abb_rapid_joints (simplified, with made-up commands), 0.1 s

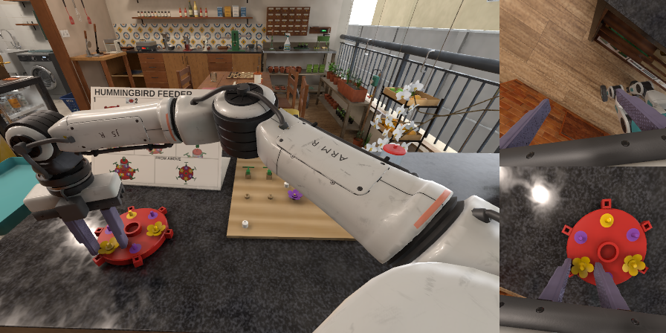R joints 99 3 -103 58 -75 84 -104, 554 -11 37, 0 0 -100, -39 -92 0, 45. L joints 0 128 18 97 131 -100 17, 352 408 278, 0 0 -100, 0 -100 0, 128. Torso joints 369. Base. Head -40 34. Camera 138 -57 437, 63 -53 -56, -65 -76 0
T_ROB_R: MoveAbsJ [99.5,2.9,-103.3,57.6,-75.2,84.5,-104.1], v10, fine, tool0;
T_ROB_R: g_MoveTo 44.6;
T_ROB_L: MoveAbsJ [0.4,128.4,18.3,97.0,131.1,-100.0,17.2], v10, fine, tool0;
T_ROB_L: g_MoveTo 128.0;
Set_torso [369.2];
Set_base [0.0,0.0,0.0];
Set_head [-40.2,34.3];

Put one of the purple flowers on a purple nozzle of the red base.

T_ROB_R: MoveAbsJ [99.8,2.9,-103.1,57.5,-75.1,84.8,-104.2], v20, fine, tool0;
T_ROB_R: g_MoveTo 55.6;
Set_head [-40.1,34.3];
